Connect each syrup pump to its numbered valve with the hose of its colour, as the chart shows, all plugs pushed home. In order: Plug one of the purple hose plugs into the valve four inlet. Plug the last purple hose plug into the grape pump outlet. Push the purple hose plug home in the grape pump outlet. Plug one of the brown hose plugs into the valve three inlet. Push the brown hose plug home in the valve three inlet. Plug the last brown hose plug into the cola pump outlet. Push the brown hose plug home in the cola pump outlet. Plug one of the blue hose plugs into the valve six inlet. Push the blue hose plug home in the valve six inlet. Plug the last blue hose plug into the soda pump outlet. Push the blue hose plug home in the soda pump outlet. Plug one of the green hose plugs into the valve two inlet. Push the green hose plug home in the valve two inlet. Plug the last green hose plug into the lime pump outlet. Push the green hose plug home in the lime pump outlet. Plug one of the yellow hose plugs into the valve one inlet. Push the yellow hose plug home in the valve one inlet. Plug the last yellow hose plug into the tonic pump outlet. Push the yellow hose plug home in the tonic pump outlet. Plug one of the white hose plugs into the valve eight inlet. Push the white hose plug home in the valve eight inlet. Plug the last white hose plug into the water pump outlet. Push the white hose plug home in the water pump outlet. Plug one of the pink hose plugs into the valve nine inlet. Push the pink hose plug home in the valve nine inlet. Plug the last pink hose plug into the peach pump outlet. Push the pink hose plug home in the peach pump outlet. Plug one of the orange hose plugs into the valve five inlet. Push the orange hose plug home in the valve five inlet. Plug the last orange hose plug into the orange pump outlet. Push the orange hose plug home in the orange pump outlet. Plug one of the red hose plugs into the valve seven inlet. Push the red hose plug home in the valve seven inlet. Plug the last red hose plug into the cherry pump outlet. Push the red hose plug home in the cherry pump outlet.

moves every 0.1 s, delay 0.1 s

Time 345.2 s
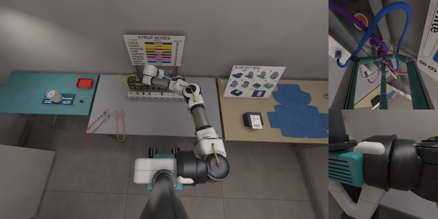C568 R506756427546583533571444543011t500491697i511505699m487508699e537671343 E500568

R506497503487499517500t500489502i506505501m496502500
R507496504485499520500t500495501i506503501m496502501
R506496503485500520500i504502500m496502501
R506496503486500519500t500501500
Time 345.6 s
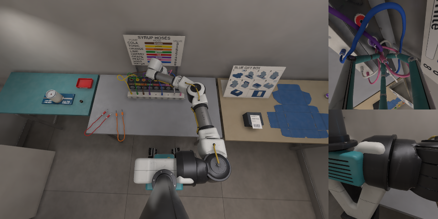C568 R506757427532592522577461550025t500480699i516510699m485509699e542670343 E500568

R504497501490500514500
Rm497501501
Ri501500501
Ri500500501
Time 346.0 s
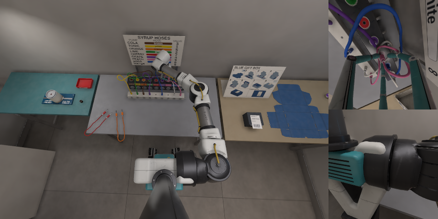C568 R507756428515598510582482554026t500481699i518510699m484509699e544669343 E500568

Rm498502501
hold
Rt500505500i495497500m503498501
R499499498m504498500
Rt500505500i495497500m505497500
